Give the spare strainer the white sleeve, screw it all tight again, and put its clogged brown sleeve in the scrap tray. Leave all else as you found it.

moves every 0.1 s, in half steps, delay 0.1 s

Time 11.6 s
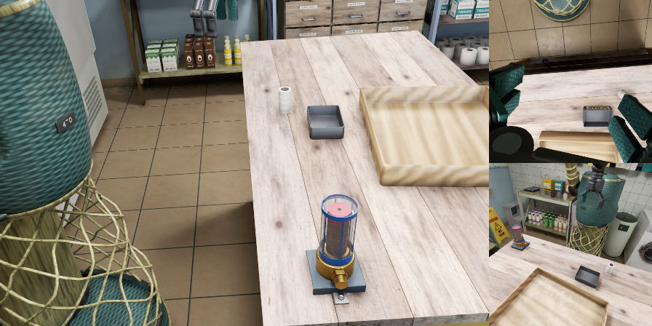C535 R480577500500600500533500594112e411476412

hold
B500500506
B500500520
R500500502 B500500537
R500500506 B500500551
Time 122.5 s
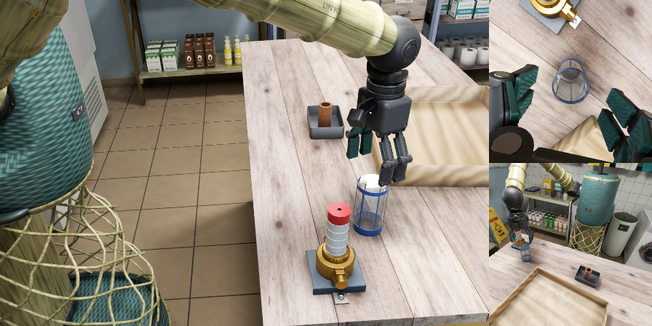C535 R555622424500600500456500590088e456514378

hold
hold
hold
hold
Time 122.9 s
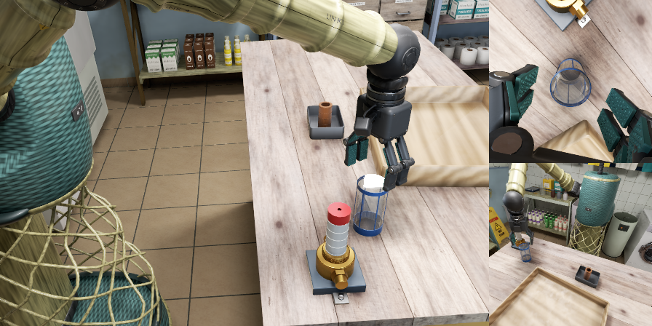C535 R555624425500600500447500585088e457517376

R502530500500502500495
R502560500500500500489
R502566500
R500548500500500500467
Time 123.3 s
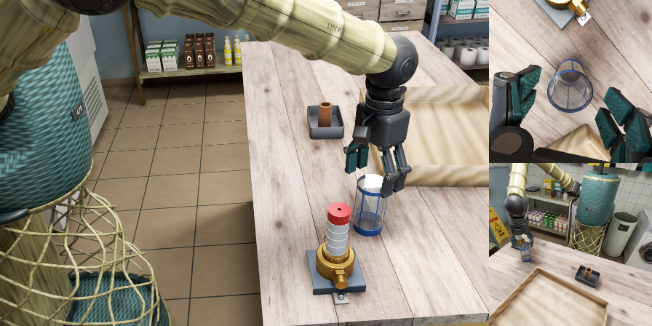C535 R555630425500600500447500585076e459520377

R498524502
R498506502500498498500
hold
hold
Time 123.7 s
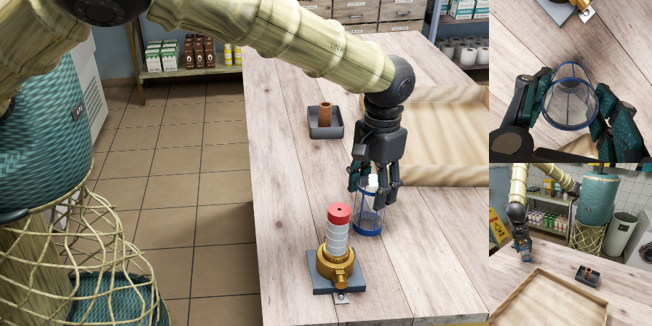C535 R555637425500600500446500584057e461522377

R502476500500492500500e492498488
R500450500500476500500
R498422498500444500500
R494408497500412500500
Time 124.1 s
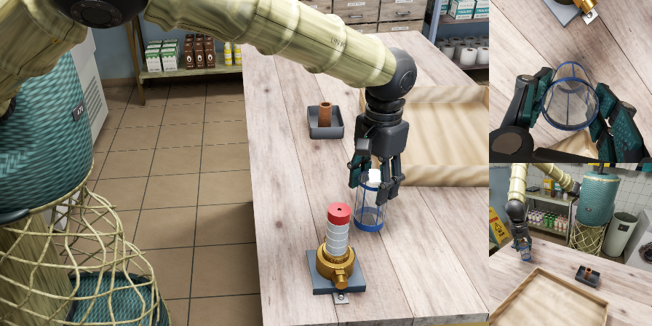C535 R556632425500600500440500580057e460521375

R493404493500398500500e472500454
R492408486502396500500e473506450
R486414477502396502500e472504452
R480418474500398502500e470502454
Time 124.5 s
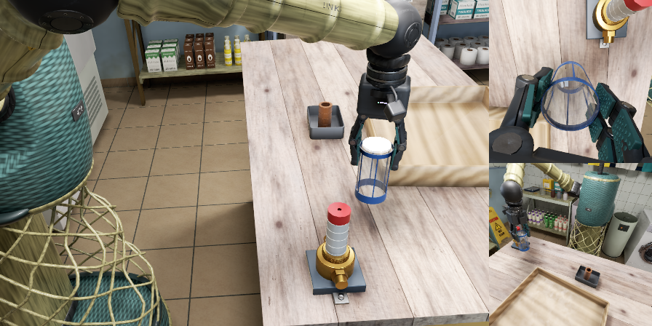C535 R554612423500600500402500520057e454520366

R472426464500400500500e465506449
R466436453500400500500e458510441
R458454441502398502500e455520433
R451474434500398502500e452526428
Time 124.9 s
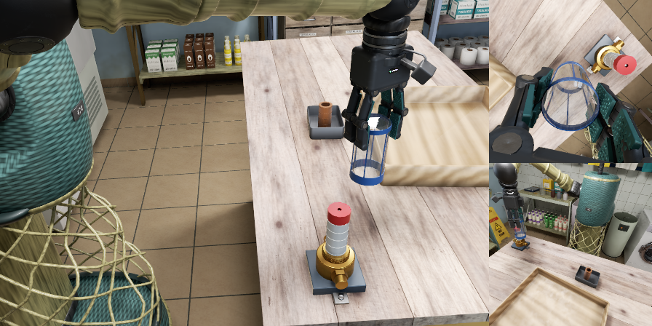C535 R548596415501600500416500446057e445522354

R450490432500400500500
R448498431500400502500
R456510441500414502500
R469524460500438502500e473536456
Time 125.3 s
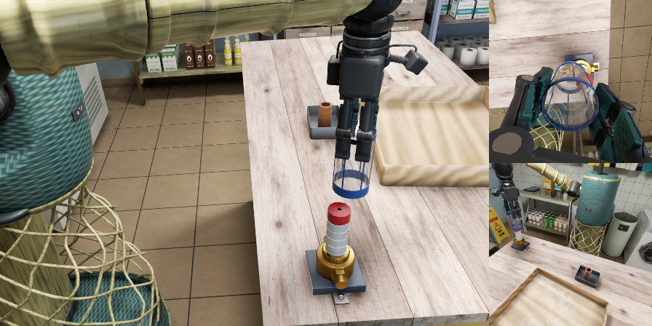C535 R536593398500600500485500401057e432529336

R483524481500464502500
R495512495
hold
hold
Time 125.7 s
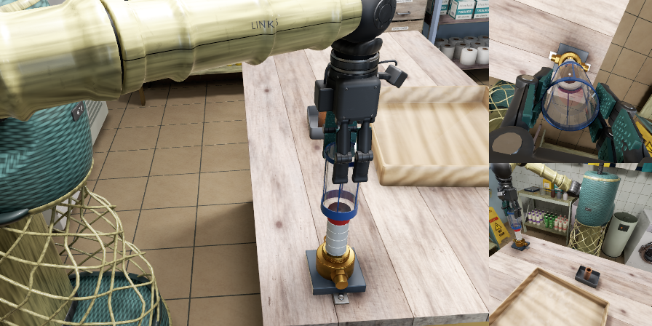C535 R533597394500600500507500400057e430533332

R500500502
R500518500
R498538500
R498560500
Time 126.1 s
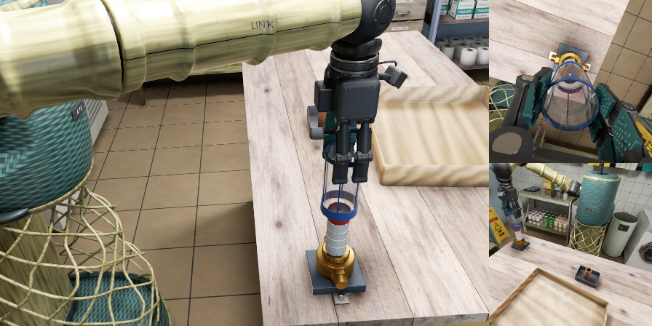C535 R533598394500600500507500400057e430533332

R500576502
R500582502e512534492
R500576502
R498554502
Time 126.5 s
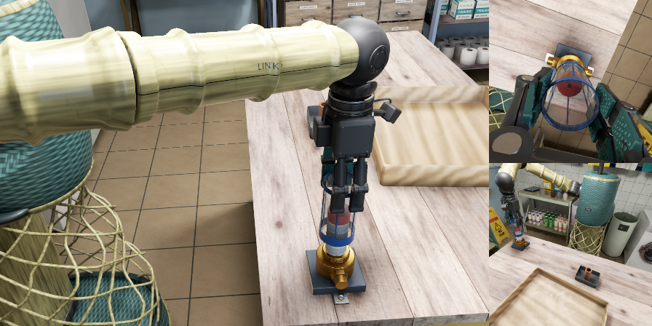C535 R533613394500600500507500400057e433538331

R498530502
R498512502
hold
hold
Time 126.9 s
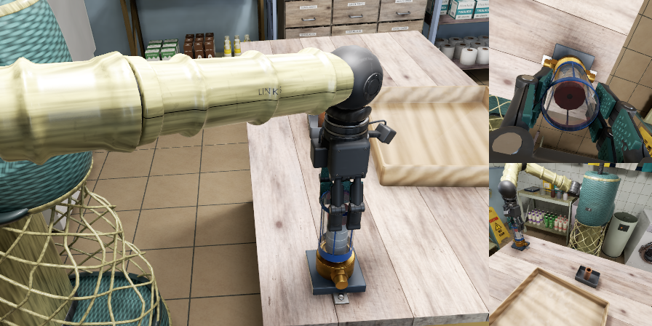C535 R533620394501600499507499400057e433541330

R502504502
R502498502
R504496503
hold
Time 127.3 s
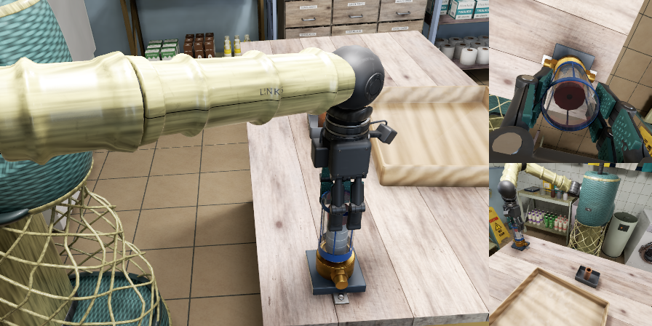C535 R533620394500600500507500400057e433541331

R502498502
R500502502
R500506502
R500506502
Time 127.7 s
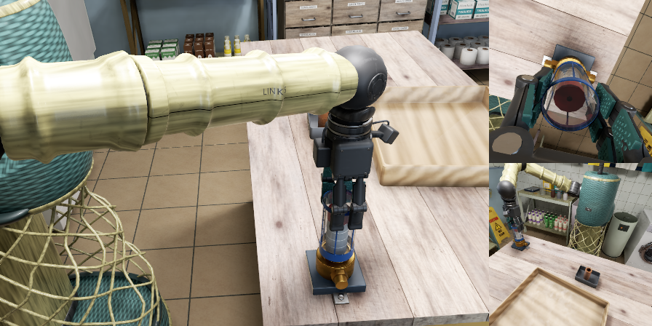C535 R534621394500600500507500400057e434541331

R500504502
hold
hold
R500502500500544500500e498498500
R498502500500588500500
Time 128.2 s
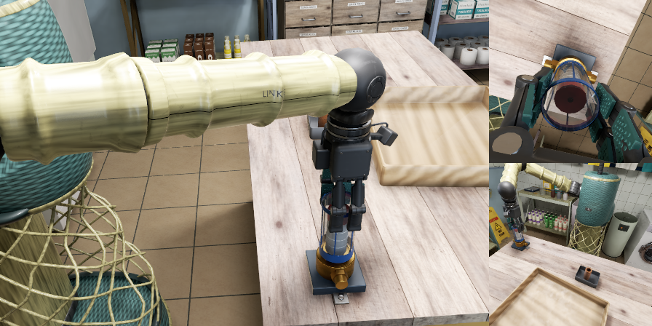C535 R533621394500600500507500400057e434541331

R498502500498604500500e497480508
R498502500498606500500
R498502500498606500500e498478510
R498502500498606500500
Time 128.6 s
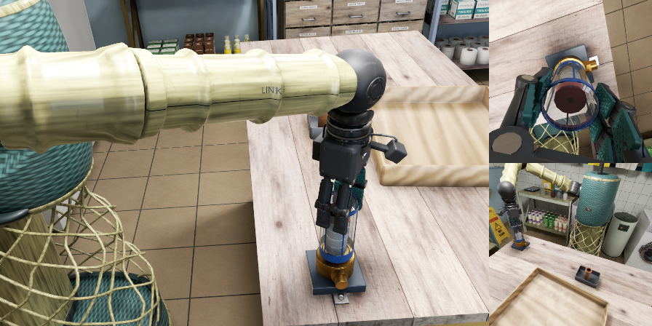C535 R533622394500600501440500420057e433537333

R498504500498606500500e499474514
R498504502498604500500
R500504502498604502500e503472519
R500504502498606502500
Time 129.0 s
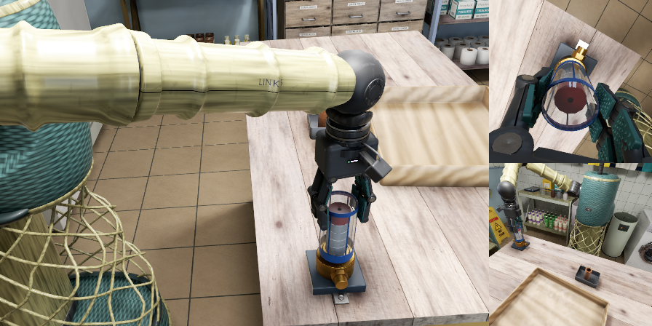C535 R533622394500600501401500488057e433532335

R500504500498606502500e504468523
R500504500498606502500
R500504500498606502500e507466530
R502504500497608504500
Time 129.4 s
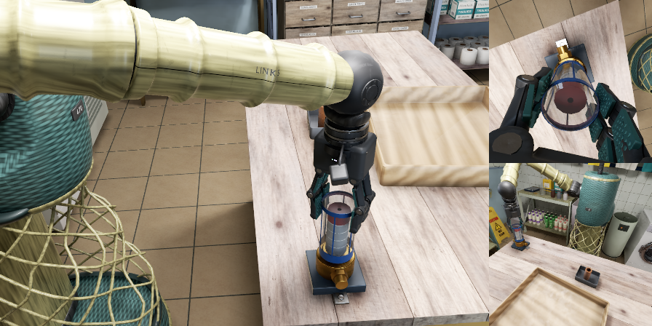C535 R533622394501600501429500570057e433523341

R502504500497610504500e508462536
R502504498497610504500
R502504498499610504500e510460545
R502504498499610504500e510460547
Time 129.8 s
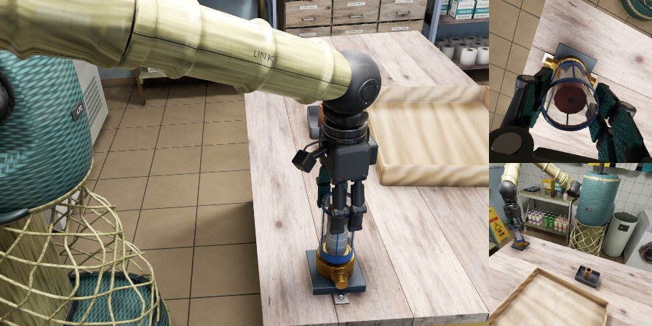C535 R533622394502600501493499600057e433516346

R502504498499612504500
R503504496500612502500e510458555
R503504496500610502500
R503504496500610502500e511462561
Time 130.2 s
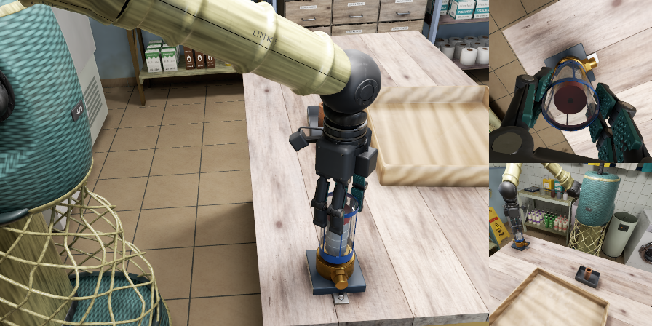C535 R533622394501600500570499572057e434506357

R503504496500610502500
R501504496500610502500e514462570
R501504496500612502500
R501504496500612502500e516466580
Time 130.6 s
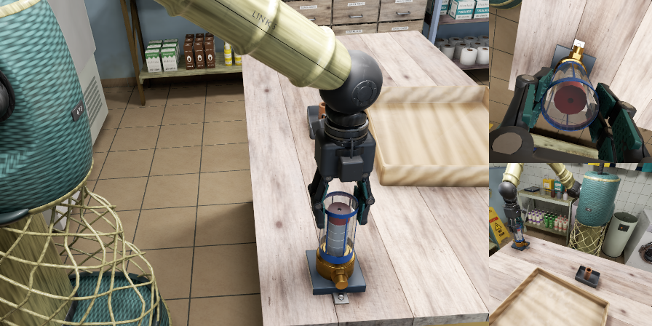C535 R533622394501600501599499486057e437495375

R499504496498610502500e517472583
R499504496498610502500
R499504496498610502500e520480591
R499504496499610504500
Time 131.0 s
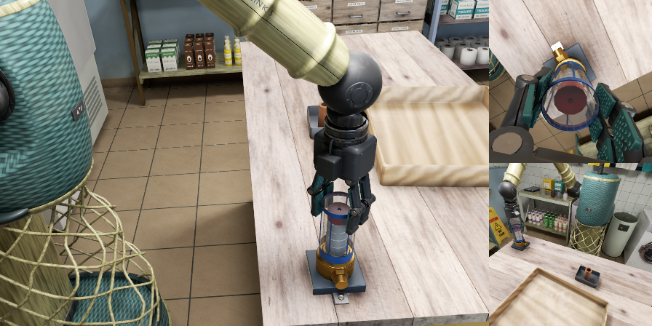C535 R533623394501600501556500417057e440490393

R499504496499590504513
R498502498499548504500
Re507500526
R500500500500502502500
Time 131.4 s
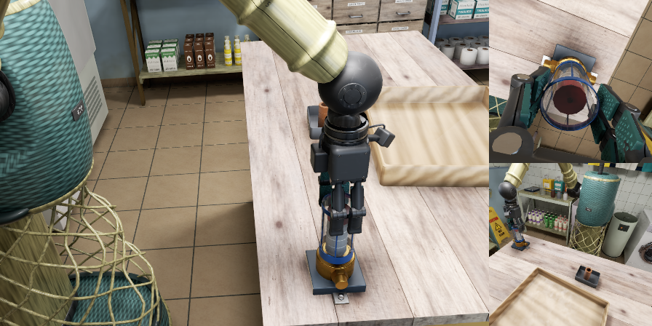C535 R533623394501600500508500400071e442488404

R500498502
hold
hold
hold
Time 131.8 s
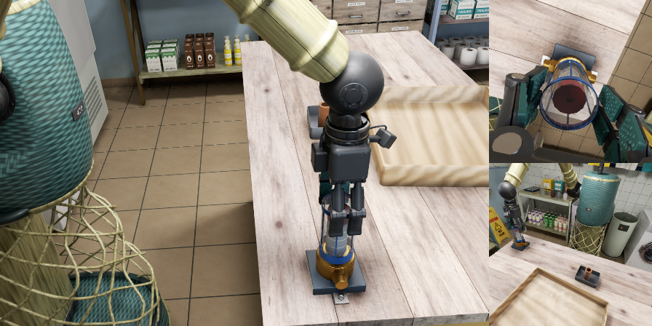C535 R533623394500600500506500400070e442488405

hold
R500500502500452500500
R500500502500406500500e487510424
R500500498502392500500
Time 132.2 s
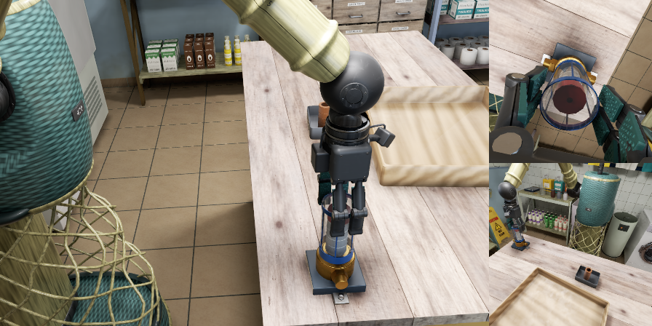C535 R533623394500600499531500405070e441489398

R500500498502390500500e484522410
R500500502500390500500
R500500502500390500500e487530416
R500500502502390500500
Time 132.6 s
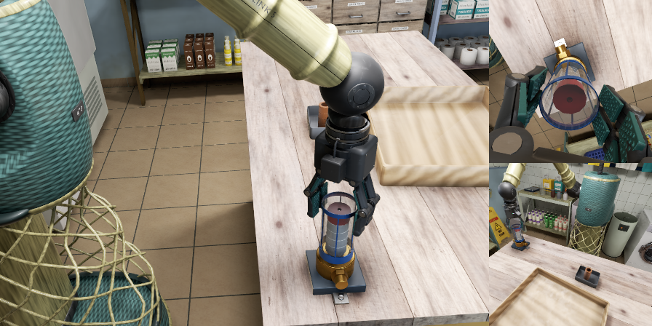C535 R533623394500600500586500450070e438492384

R500500498502390500500e489538419
R500500500500392500500e490542423
R500500502500392500500
R500500502502390500500e494544436
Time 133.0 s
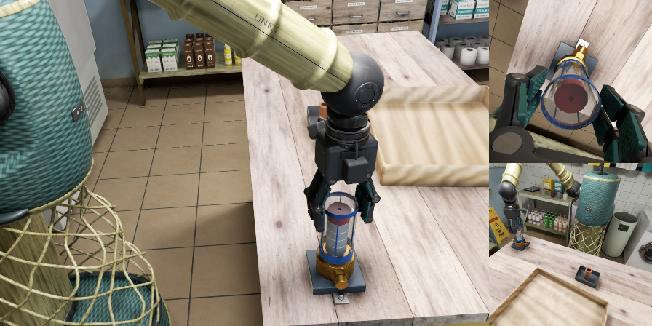C535 R533623393500600500595500530070e436500366

R500500500502390500500e493546438
R500500500500390500500e494548444
R500500502500390500500
R499500504500390500500e498544455
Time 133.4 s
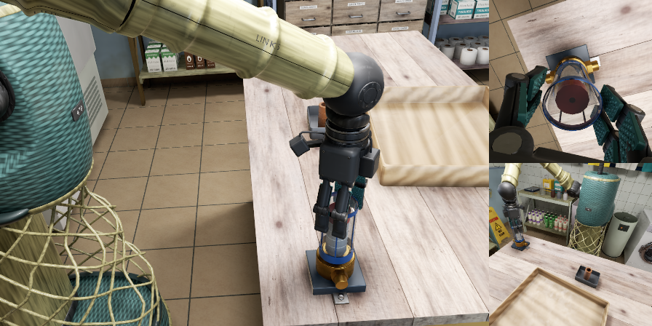C535 R533623393500600500531500595070e434513351

R500498502500390500500
R498500500500390502500e499544461
R500500502502392502500
R500500502502394500500e500540469
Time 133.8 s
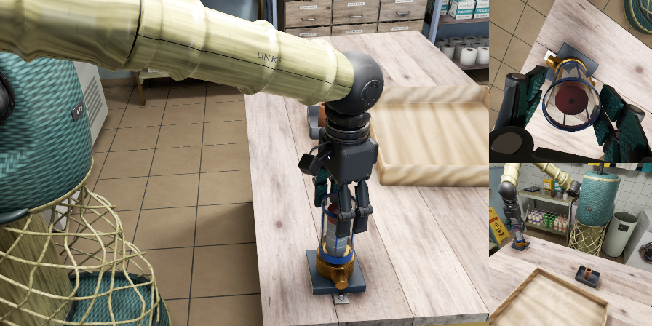C535 R533622394500600500460500592070e434520344

R500500502502394500500
R498500502500394500500e498536475
R500500502500394500500
R500500500500396500500
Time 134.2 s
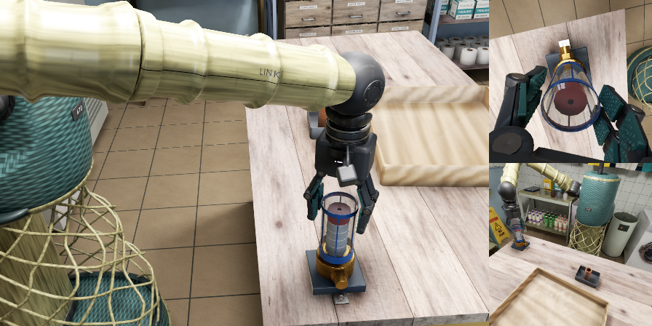C535 R533622394500600500406500534070e433528338

R502498500502396500500e499530482
R500498502502394500500
R500500502502394500500e501530484
R500500502500396500500
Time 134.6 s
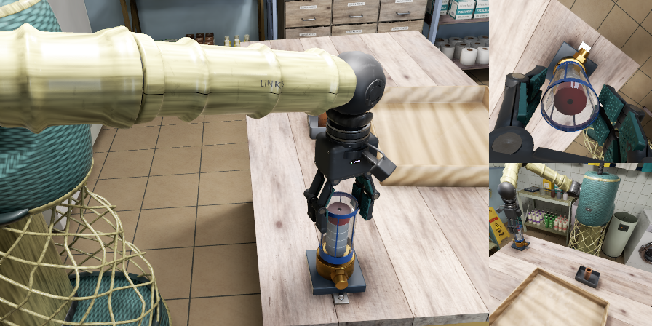C535 R533622394500600500410500457070e433534334

R500500502500396500500e501526486
R500500502500396500500
R500500502502396500500e500524488
R500500502502414500474
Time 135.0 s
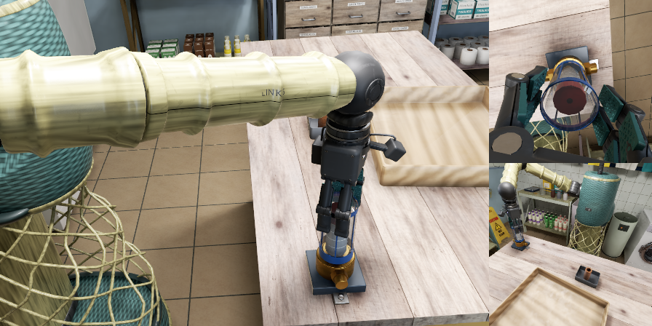C535 R533622394500600500468500405070e434539332

R500498500500454500500
hold
hold
hold
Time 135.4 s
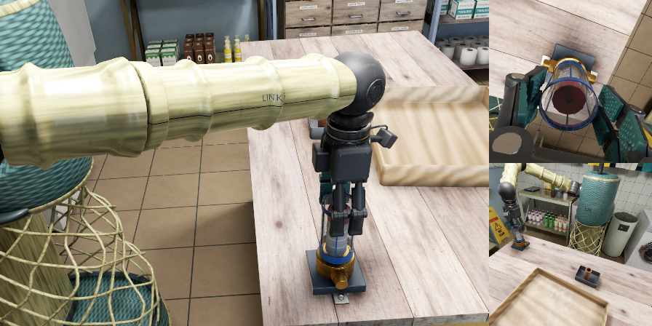C535 R533622394500600500507500400070e434541331

hold
hold
hold
hold
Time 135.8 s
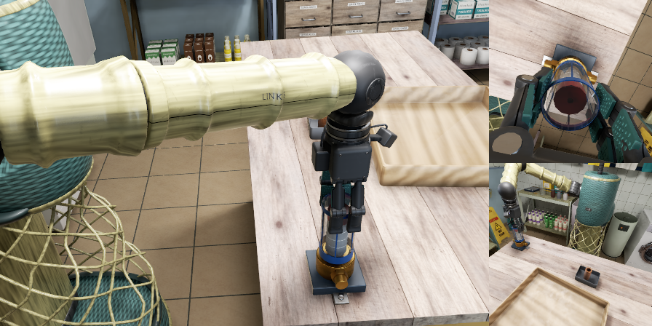C535 R533622394500600500507500400057e434541331

R498500500500544500500
R498500500498588500500e499486506
R500500500498604500500
R500500500498606500500
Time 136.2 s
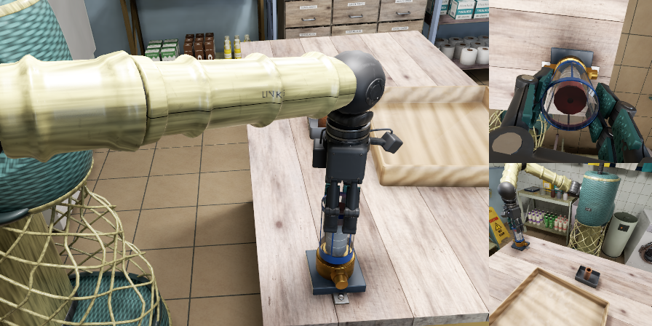C535 R533622394500600500475500403057e434540331

R500502500498606500500e500476512
R500502500498606500500
R500502500498606500500e501474516
R500502500498606502500
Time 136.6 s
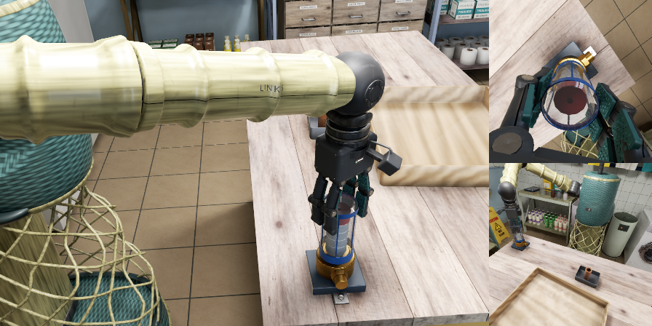C535 R533622394500600501413501450057e433535334

R500502500498606502500e503472519
R500502500498604502500
R500502500498604502500e504468523
R500502500498606502500
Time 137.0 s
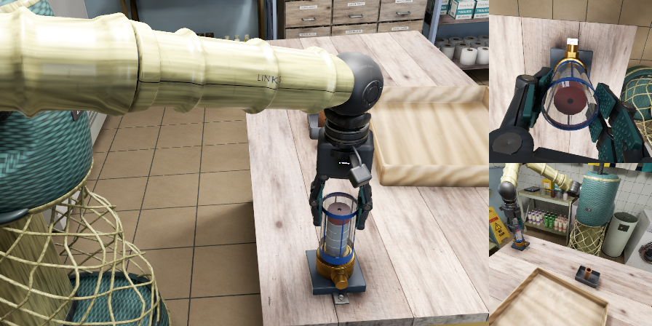C535 R533622394501600501404500527057e433529337

R500502500498606502500e505466529
R502502498498606502500
R502502498498606502500e508464534
R502502498500608502500
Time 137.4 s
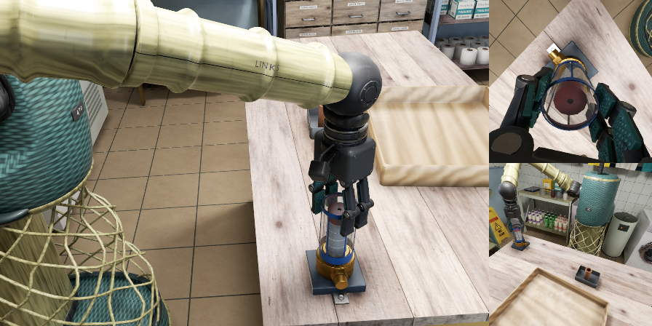C535 R533623394501600501453500588057e433521343

R502502498500610502500e508458542
R502502498500610502500
R502502498500610502500e507460548
R502502498500610502500
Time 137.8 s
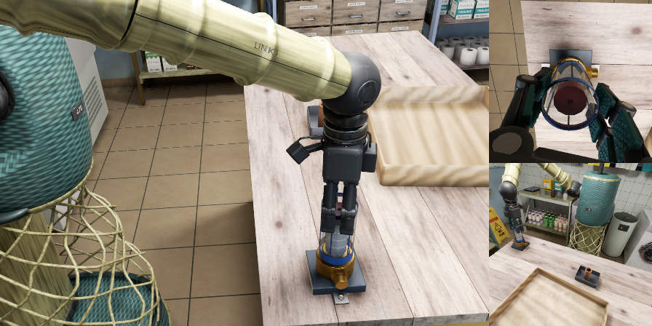C535 R533623394501600500532499595057e434512351

R500502498500610502500e510458557
R501502496500610502500
R501502496500610502500e510460565
R501502496500612502500
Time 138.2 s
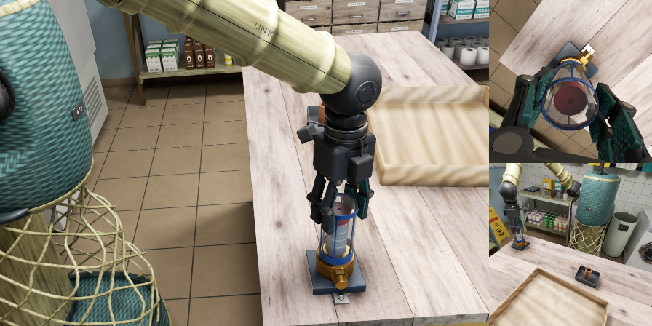C535 R533623394501600500595499530057e436500367

R500502498500612502500e512464576
R500502498498610502500
R500502498498610502500e515470582
R500502498498610502500
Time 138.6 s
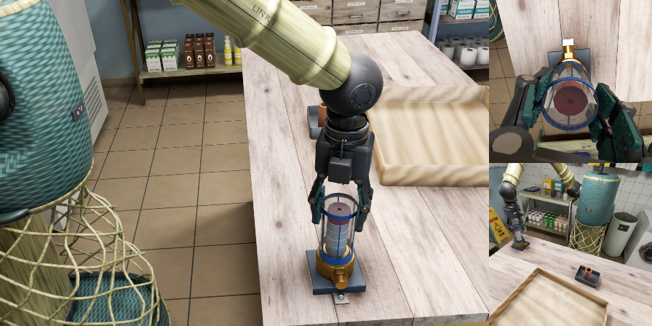C535 R533623394501600501591500458057e438494379

R498502498498610502500e518478589
R498502498498610502500
R498502498500594502513
R500500498500552502500
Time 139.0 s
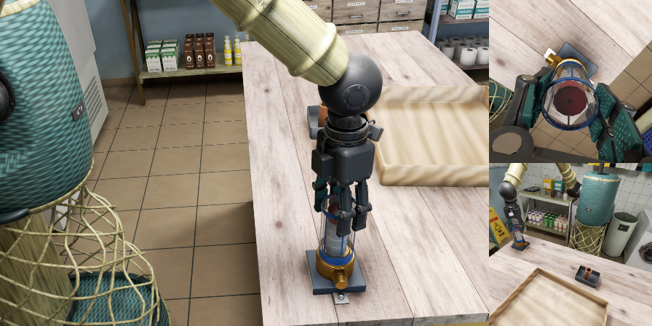C535 R533623394501600500530500405057e441489397

R500500500500516502500e509500530
hold
hold
hold
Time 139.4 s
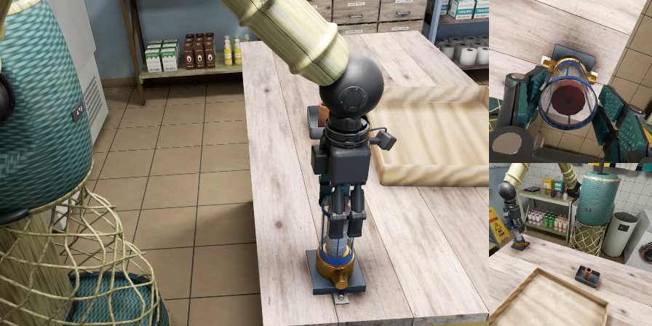C535 R533624393500600501506501400070e442488405

hold
hold
hold
R500500500500454500500
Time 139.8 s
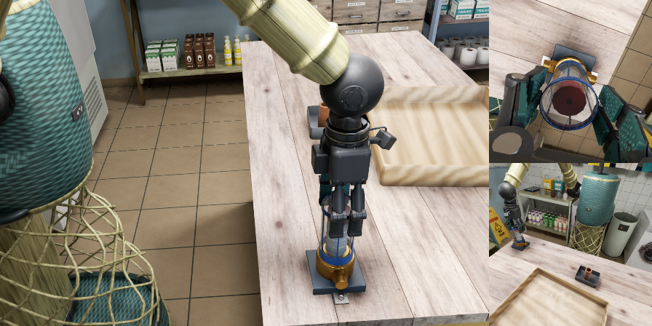C535 R533624394500600500507500400070e442488405

R500500500500408500500e487510426
R498502498500390500500
R498502498500390500500e486520412
R500500502500390500500
